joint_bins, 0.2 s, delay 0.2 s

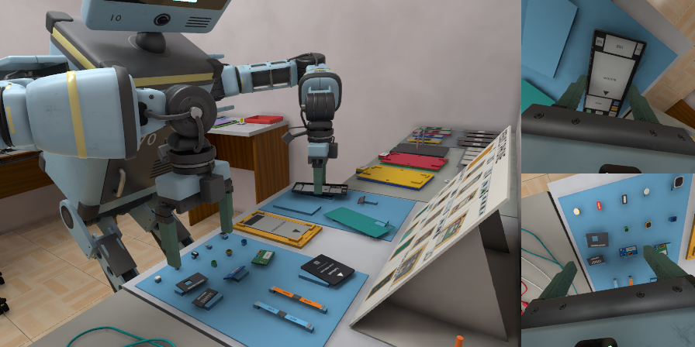R joints 128 49 -96 111 92 -86 62, 490 -225 835, 0 0 -100, -1 100 0, 110. L joints 132 48 -111 113 -90 74 -97, 479 227 783, 0 0 -100, -31 95 0, 68. Torso joints 312. Base. Camera 854 -558 1098, -56 77 -31, 82 58 -5

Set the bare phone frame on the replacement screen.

128 128 128 128 128 128 128 255 126 110 133 124 130 130 133 148 128 128 128 128
